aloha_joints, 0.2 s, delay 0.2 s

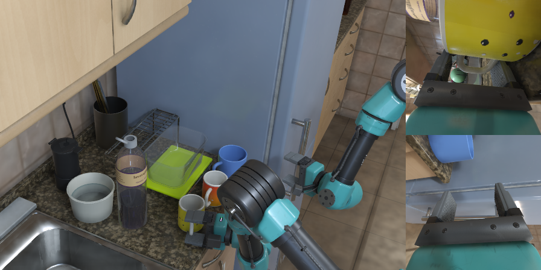R joints -19 31 143 25 -81 67, 537 -183 117, 99 -6 -10, 10 0 100, 73. L joints -7 49 131 -145 98 73, 634 163 51, 87 48 -4, -2 -3 -100, 73. Camera -30 987 1103, 50 -65 -57, -77 -64 5
[-0.118, 0.857, 2.289, -2.531, 1.707, 1.282, 0.78, -0.330, 0.545, 2.495, 0.430, -1.410, 1.171, 0.78]

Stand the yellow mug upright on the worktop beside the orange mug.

[-0.137, 0.832, 2.401, -2.486, 1.779, 1.331, 0.79, -0.330, 0.545, 2.495, 0.429, -1.410, 1.171, 0.78]
